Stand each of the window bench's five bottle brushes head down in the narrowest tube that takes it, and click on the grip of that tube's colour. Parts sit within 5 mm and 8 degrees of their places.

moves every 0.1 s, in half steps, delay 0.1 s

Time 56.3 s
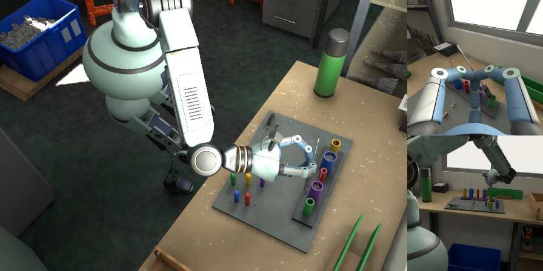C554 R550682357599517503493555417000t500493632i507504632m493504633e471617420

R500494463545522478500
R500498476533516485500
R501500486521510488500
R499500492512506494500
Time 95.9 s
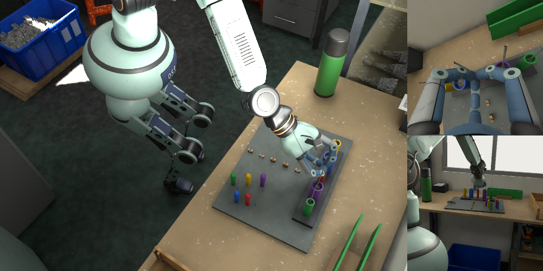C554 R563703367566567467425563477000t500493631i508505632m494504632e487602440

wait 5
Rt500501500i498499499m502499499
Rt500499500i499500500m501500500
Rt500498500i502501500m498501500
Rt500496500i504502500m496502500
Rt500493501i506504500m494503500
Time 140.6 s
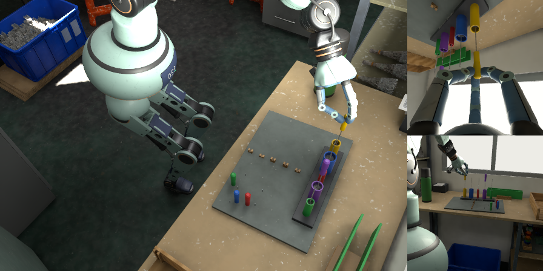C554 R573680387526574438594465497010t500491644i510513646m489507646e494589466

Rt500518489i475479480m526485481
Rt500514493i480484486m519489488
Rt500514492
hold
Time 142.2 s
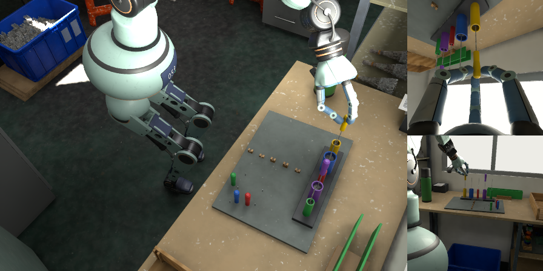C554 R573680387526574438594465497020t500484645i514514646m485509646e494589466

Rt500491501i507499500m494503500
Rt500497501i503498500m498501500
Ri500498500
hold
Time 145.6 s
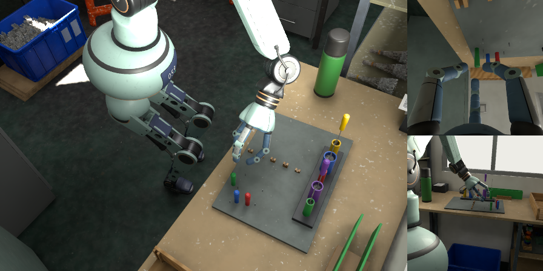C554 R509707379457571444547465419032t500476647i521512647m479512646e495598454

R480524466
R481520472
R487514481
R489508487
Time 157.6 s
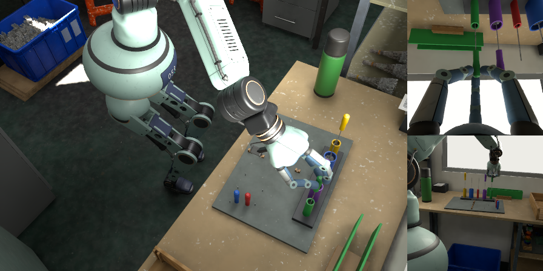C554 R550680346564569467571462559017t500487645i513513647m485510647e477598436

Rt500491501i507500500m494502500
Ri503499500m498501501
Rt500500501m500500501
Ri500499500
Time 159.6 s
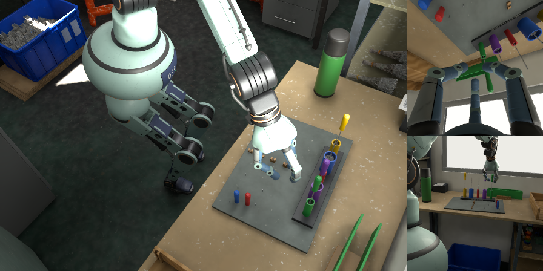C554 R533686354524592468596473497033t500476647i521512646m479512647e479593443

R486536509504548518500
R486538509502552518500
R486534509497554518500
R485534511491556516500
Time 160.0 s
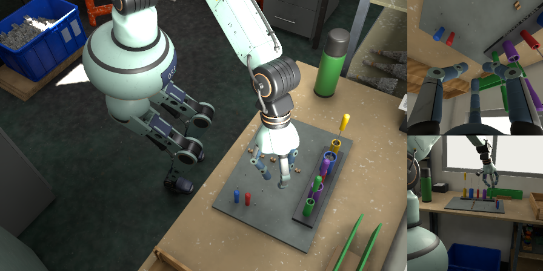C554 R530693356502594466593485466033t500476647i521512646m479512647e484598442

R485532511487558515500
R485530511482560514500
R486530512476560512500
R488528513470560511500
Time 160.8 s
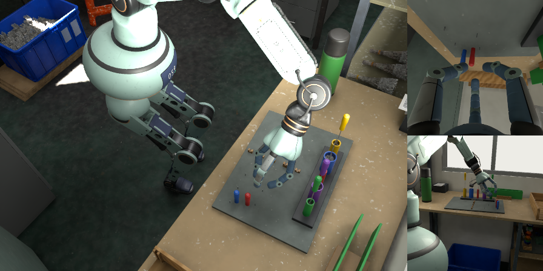C554 R522705361450576458536474410033t500476647i521512646m479512647e500617442

R496506505486516502500
R498504503493508500500
R499502502496506499500
R500502500
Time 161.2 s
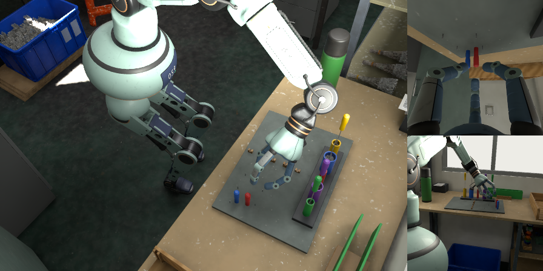C554 R521706362445571457526465410033t500476647i521512646m479512647e501619442

hold
hold
hold
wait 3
R492508494
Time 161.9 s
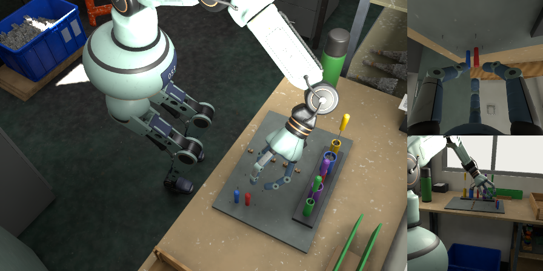C554 R521707362444571457525465410033t500476647i521512646m479512647e502620442

R483518485
R476524478
R473526476
R475520480
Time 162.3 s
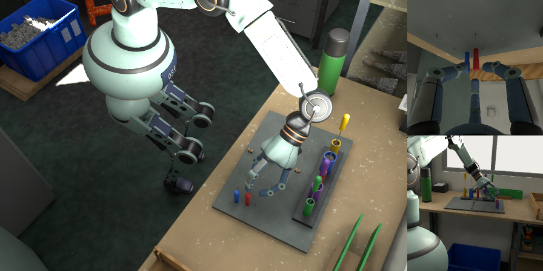C554 R517711359444571457525465410033t500476647i521512646m479512647e501622439

R481514486
R487508491
R492506494
R495504496
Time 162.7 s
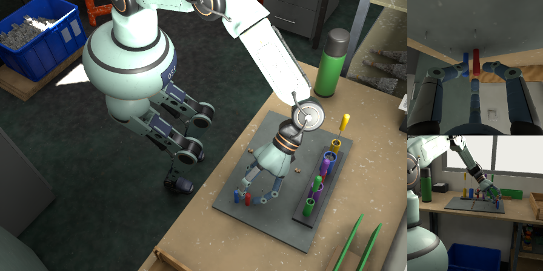C554 R513713356444571457525465410033t500476647i521512646m479512647e499623437

hold
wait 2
Rt500505500i496497500m505497500
hold
Rt500505500i496497500m505497500
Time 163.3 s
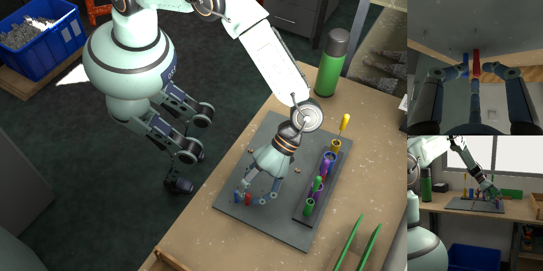C554 R513714355444571457525465410028t500479647i520511647m481511647e499623437

Rt500505500i496498500m505497500
Rt500505500i496498500m505497500
Rt500505500i496498500m505497500
Rt500505500i496498500m505497500
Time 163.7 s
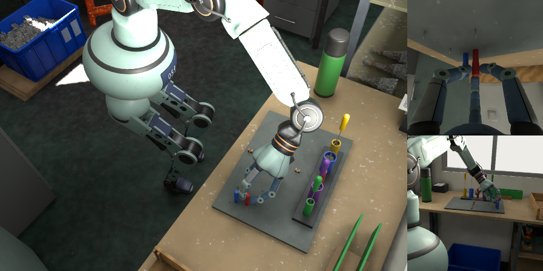C554 R513714355444571457525465410016t500485647i515509647m487508647e499623437

Rt500500499i500500499m505497500
Rt500503498i495497497m505497497
Rt500508496i490494495m509494494
Rt500509496i489493495m509495494
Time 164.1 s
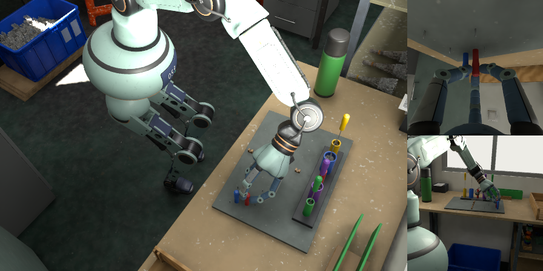C554 R513714355444571457525465410012t500486646i514508646m489506647e499623437

Ri490494495
R500496500
R500490500
R500482500
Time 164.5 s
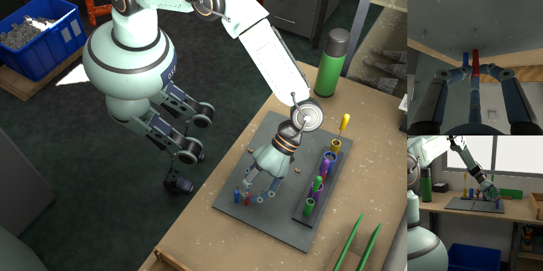C554 R513713355444571457525465410011t500487646i514508646m490506646e499622437

R500476500
R500470500
R500470500
R500476500
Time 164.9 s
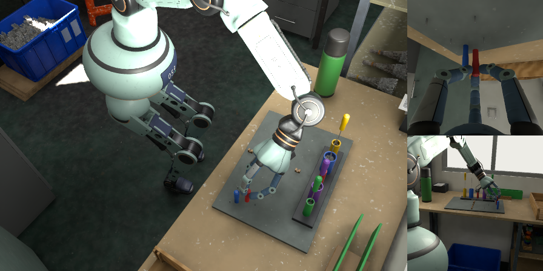C554 R513707355444571457525465410011t500487646i514508646m490506646e498619438

R500484500
R500492500
hold
hold
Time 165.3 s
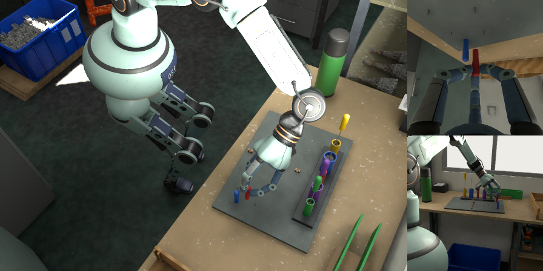C554 R513705355444571457525465410011t500487646i514508646m490506646e497618438

R508498506500494500500
R519494511501484498500i491493495
R532486521501474496500
R548480530503462492500
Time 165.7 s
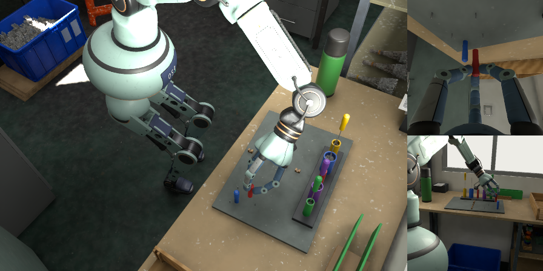C554 R517703358450572451534465413011t500487646i514508646m490506646e497613442

R561476539503450492500
R568472546502442494500t500509496i489492494m510495494
R572470550501438496500t500510495i488491492m511494493
R572470550500436497500t500511495i486491492m512494493
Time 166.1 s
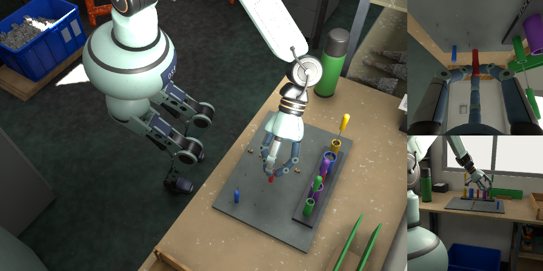C554 R532698367477574437565464434011t500487646i514507646m490506646e495599453

R570470550498436499500
R565472550497438500500
R554476541498448503500
R543482533498458503500
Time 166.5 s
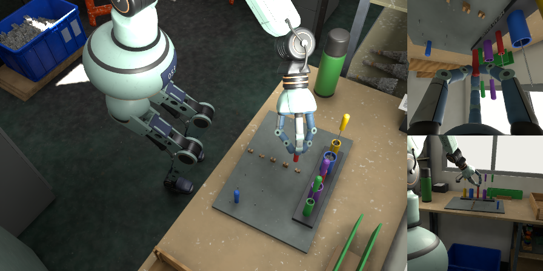C554 R545692376505573432586463466011t500487646i514508646m490506646e492591460

R528488520498470503500
R518492513499482502500
R510494507500490500500
R505498504500494500500
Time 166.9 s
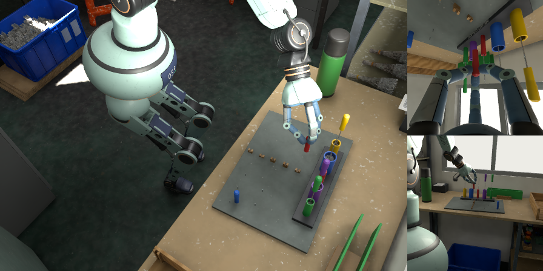C554 R551690381517573433592465485011t500487646i514508646m490506646e490587463

R502500501
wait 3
R500500500
hold
hold
R502486497
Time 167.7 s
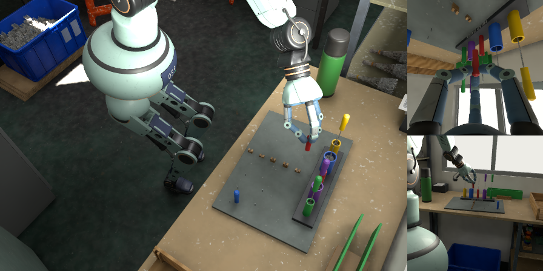C554 R552690381518573433592465486011t500487646i514508646m490506646e490587463

R506470492
R510448483t501511495i487490492m510494494
R514430473
R522426459503500500500
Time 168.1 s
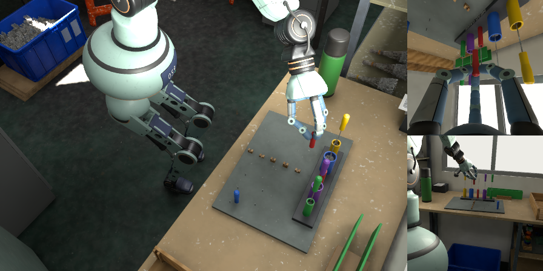C554 R553681378518573434592465486011t500487646i514507646m490506646e488586464

R526436450506500499500
R528460451
R525486459
R517504473
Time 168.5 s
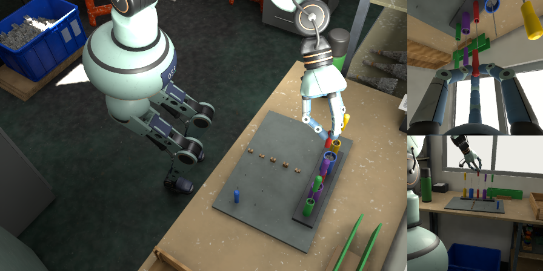C554 R560670367518575436592465484011t500487647i514507646m490506646e489589459

R508516486
R502520497t501511494i486490492
R500520500
R500520500
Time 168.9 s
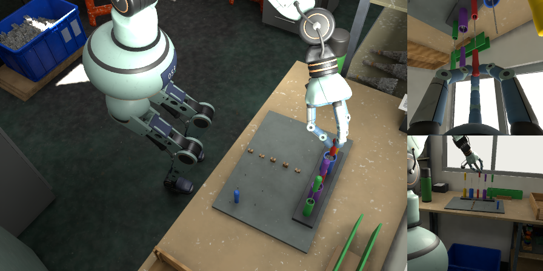C554 R561674365518574436592465485011t500487646i514507646m490506646e491591458

R500520500
hold
hold
R500500500
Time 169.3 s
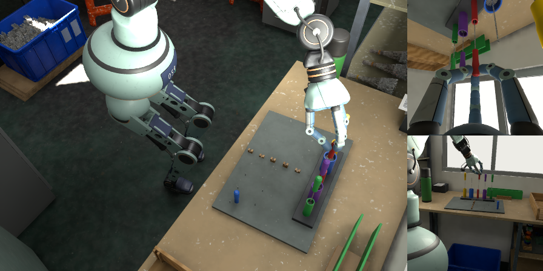C554 R561676365518574436592465485011t500487646i514508646m490506646e491592457

hold
Rt501513493i483488489m513492492
R500510500t501520488i475484482m522487485
R499520502t501522486i473482479m524486482
R499526504t501522487i473482479m524486482
R499526504t501522486
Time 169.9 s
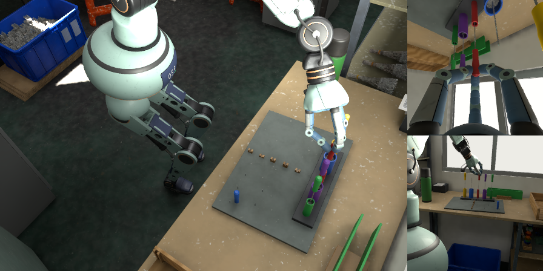C554 R561678366518574436592465485009t500488646i513508646m491505646e492592457

R499526504t501522487i473481479
R499530502t501521487
Rt500520488i474482480m527484479
hold
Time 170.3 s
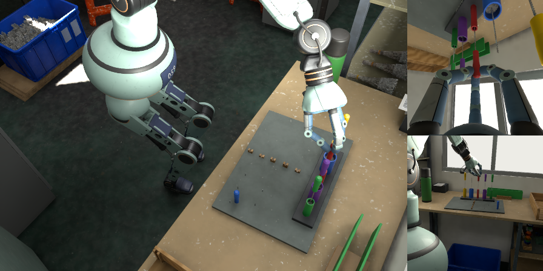C554 R561680367519574435592464485009t500490644i511511645m489507646e492593457

hold
hold
hold
hold
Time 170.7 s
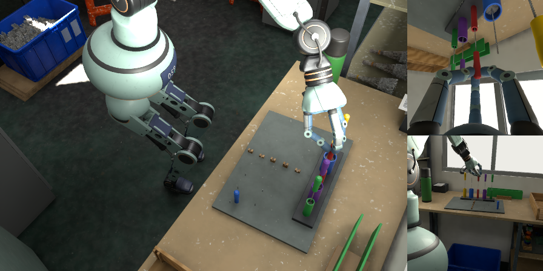C554 R561681367519574435592464485009t500491643i510513645m489507646e492593457

hold
hold
R498514496498500499500
R498506496495500496500
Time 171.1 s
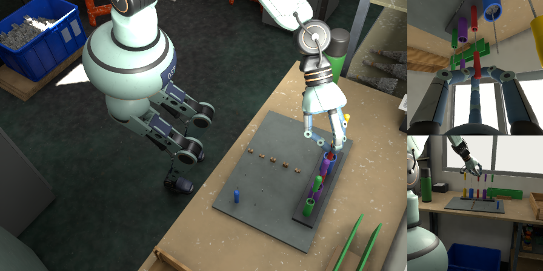C554 R561681367519573435592464485009t500492643i510513645m489507646e492593457

R498500496492500497500
R500494497494500498500
hold
R500496497498500499500i474481480m527485479
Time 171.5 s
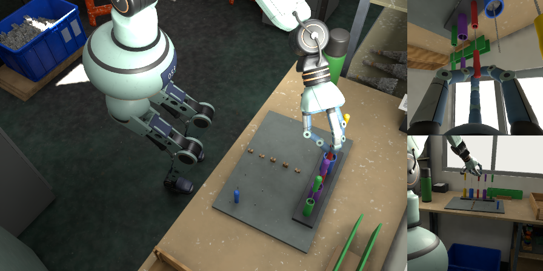C554 R560680366520570432591461487009t500491644i511511646m489506646e491592458

hold
R500500500
hold
hold
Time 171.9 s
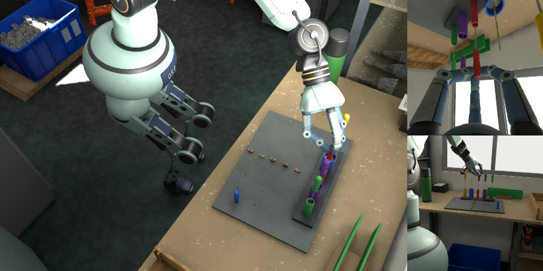C554 R560679366520570432591461487009t500491644i511512646m489506646e491591458

R501498498500500500500
R501496498502500501500
R501494498505500504500
R503494500506500502500
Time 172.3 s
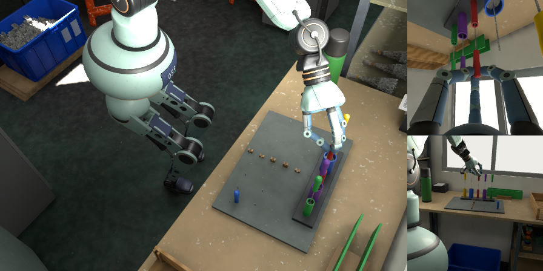C554 R560679366520571433592462487009t500491644i511512646m489506646e491592458

R503496500506500502500
R502498501
R500498500502500501500
Rt500519488i473482480m526485480
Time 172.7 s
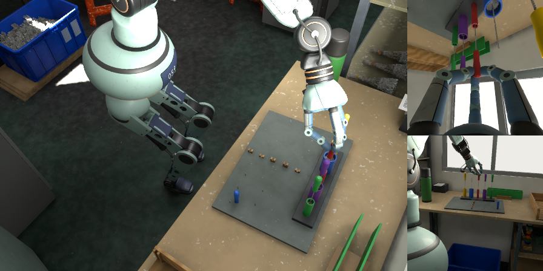C554 R560678366518574436592464485009t500491644i511512646m489506646e491592457

hold
hold
R502516501
R502530501
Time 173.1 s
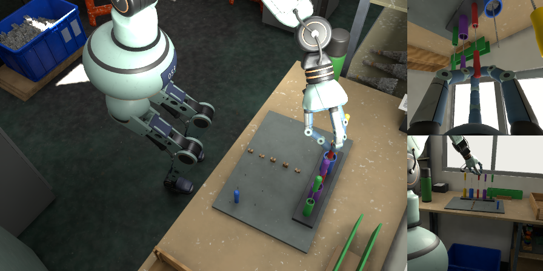C554 R560678366518574436592464485009t500491644i511512646m489506646e492592457

R500534500
R500534500
R501534498t500516491i476478480m528484479
hold
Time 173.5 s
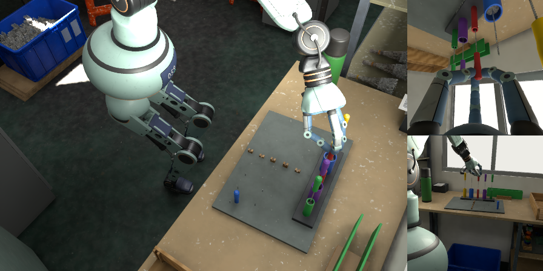C554 R560681367519574435592464486009t500494642i508516645m489506646e492593457

hold
hold
hold
hold
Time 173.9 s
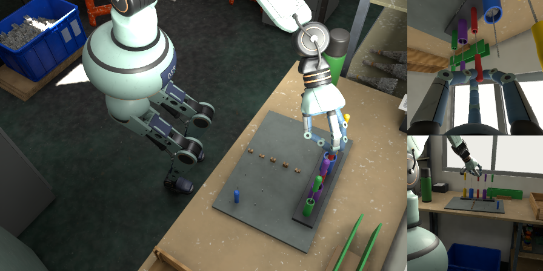C554 R560682367519574435592463486007t500497640i506519645m490503645e492593457

R501524496
hold
hold
hold
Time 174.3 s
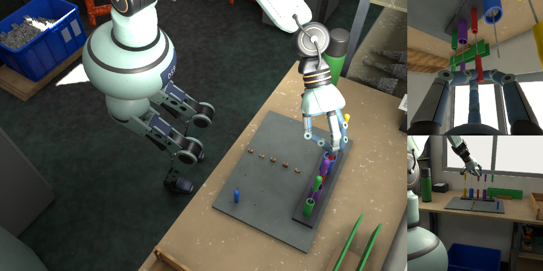C554 R560682367519574435592463486006t500498639i506520645m490502645e492593457

hold
R500518497500500500500
R500512497498500496500
R498504496496500495500
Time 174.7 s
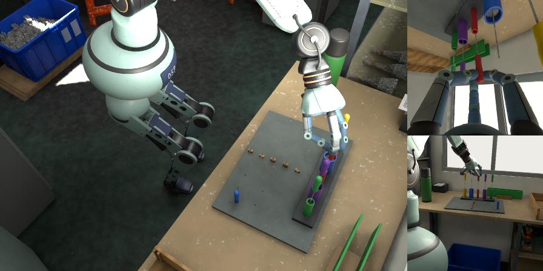C554 R560682367519573435592463486006t500498639i505520645m490502645e492593457

R495498496495500494500
R497496498495500494500
R498494499
R500496500497500498500
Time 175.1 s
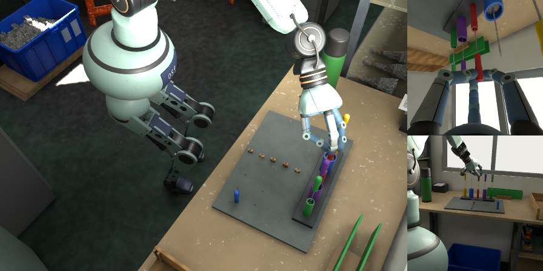C554 R560681366522570432590459487006t500497640i507519646m491502645e491591457

Rm525490481
hold
hold
hold
R501498498502500501500i478474479
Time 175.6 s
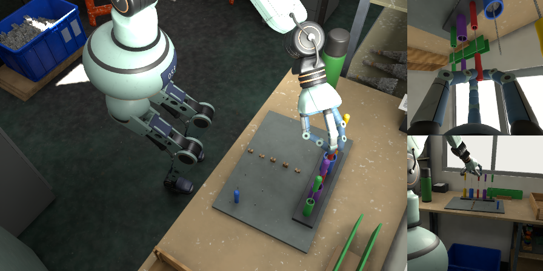C554 R560681367523569432590458488006t500497640i507519646m491502645e491591458

R504496498503500502500
R504494498504502505500
R504494498505502506500
R506496499506500505500
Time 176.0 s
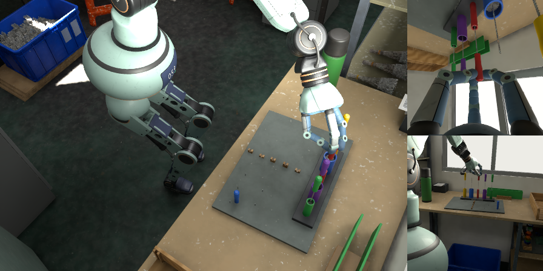C554 R560680366521572433591461486006t500497640i507519645m491502645e491592457

R503496500
R502496501502500501500
hold
hold
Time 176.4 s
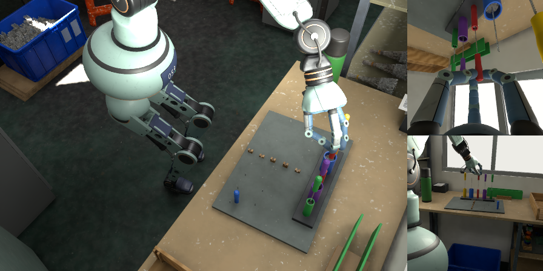C554 R560680367518575436592464485006t500497640i507519645m491501645e492592457

R501500498
Ri477475480m525490482
hold
hold
R500510500
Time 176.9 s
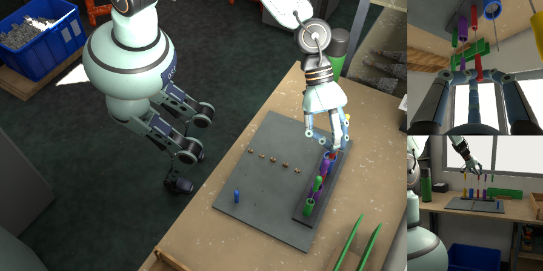C554 R561680367518574436592464485006t500497640i506519646m491501645e492592457

R500520500
R501528498
R501528498
R500532500
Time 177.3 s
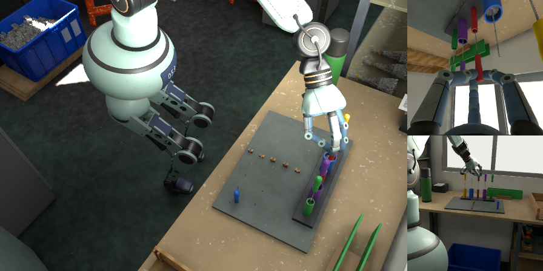C554 R561682367519574435592464485006t500497640i505520645m491502645e492593456

R501536498t500510495i480471480m526489480
R502536497
hold
hold
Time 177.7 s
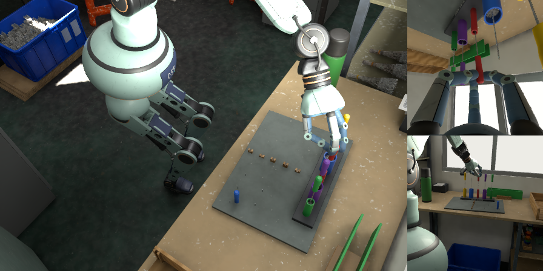C554 R560683367519573435592463485006t500499639i504522645m491502645e493594456

hold
R500528497502500501500
R498520496498500499500
R498512496494500495500
